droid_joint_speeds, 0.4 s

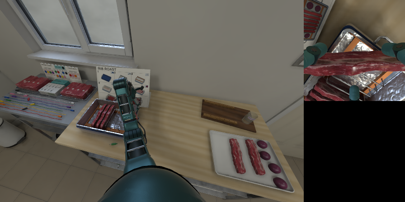R joints -18 43 89 -15 -94 -163, 602 143 130, 0 -1 -100, -100 8 0, 95, tips 0 -55 152, 48 28 152, -49 28 152. Torso joints 604. Base. Head 0 47. Camera 110 0 699, 68 0 -73, 0 -100 0

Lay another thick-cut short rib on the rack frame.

[0.00, 0.00, 0.00, 0.00, 0.00, 0.00, 0.53, 0.000, 0.034, 0.000, -0.032, -0.019, -0.002, 0.031, -0.015, 0.000, 0.000, 0.000, 0.000, 0.000, 0.00, 0.00]
